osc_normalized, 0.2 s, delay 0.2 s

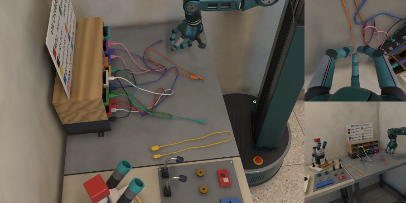R 360 14 80, 54 2 -84, 83 19 53, 12, tips 0 -14 153, 13 7 152, -12 7 153. Base. Camera 245 1081 1058, 13 -61 -78, -99 -14 -6

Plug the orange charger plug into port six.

[-0.058, 0.088, -0.003, -0.089, 0.083, 0.379, 0.83, 0.000, 0.000, 0.000, 0.000, 0.000, 0.000, 0.000, 0.000, 0.000, 0.000, 0.000, 0.000]
